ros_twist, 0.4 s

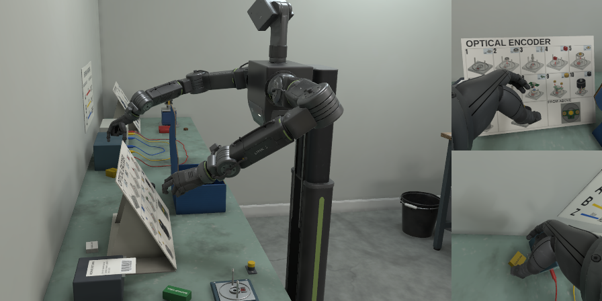R 646 -294 169, 15 20 -97, 81 -58 0, 43, tips 13 2 104, 13 77 105, 5 37 63, -9 34 56, -18 32 50. L 451 332 170, 22 -63 -74, -97 -21 -12, 50, tips 13 -8 105, 20 -70 105, 5 -71 105, -8 -34 56, -18 -33 50. Base. Camera 567 1651 655, -19 -95 -26, -98 19 2

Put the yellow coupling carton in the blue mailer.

right_twist: {linear: {x: 0.010, y: -0.080, z: -0.103}, angular: {x: 0.03, y: -0.02, z: -0.33}}
right_gripper: {position: 0.043}
right_thumb: {thumb_x: 0.000, thumb_y: 0.000, thumb_z: 0.000}
right_index: {index_x: 0.000, index_y: 0.000, index_z: 0.000}
right_middle: {middle_x: 0.000, middle_y: 0.000, middle_z: 0.000}
right_ring: {ring_x: 0.000, ring_y: 0.000, ring_z: 0.000}
right_little: {little_x: 0.000, little_y: 0.000, little_z: 0.000}
left_twist: {linear: {x: 0.000, y: 0.000, z: 0.000}, angular: {x: 0.00, y: 0.00, z: 0.00}}
left_gripper: {position: 0.050}
left_thumb: {thumb_x: 0.000, thumb_y: 0.000, thumb_z: 0.000}
left_index: {index_x: 0.000, index_y: 0.000, index_z: 0.000}
left_middle: {middle_x: 0.000, middle_y: 0.000, middle_z: 0.000}
left_ring: {ring_x: 0.000, ring_y: 0.000, ring_z: 0.000}
left_little: {little_x: 0.000, little_y: 0.000, little_z: 0.000}
cmd_vel: {linear: {x: 0.000, y: 0.000}, angular: {z: 0.000}}
